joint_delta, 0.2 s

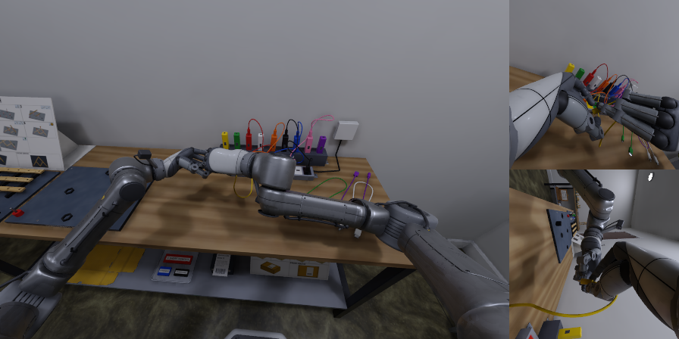R joints 53 27 -64 120 12 -39 -3, 569 164 184, 74 42 -52, -26 90 36, 0, tips 17 38 134, 17 60 136, 7 49 68, -11 47 60. L joints 12 45 -9 129 69 -47 66, 574 172 160, 0 -94 -34, -100 0 1, 14, tips 16 -29 122, 18 -72 124, 6 -47 79, -11 -44 70. Torso joints 651. Base. Head 4 42. Camera 138 8 556, 74 5 -67, 7 -100 0

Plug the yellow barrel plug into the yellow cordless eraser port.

R500500500500500499500500t502522492i504478490m500500500r500499500 L493520519494538505480501t500500500i500500500m500500501r500500500 B500500500 E500500
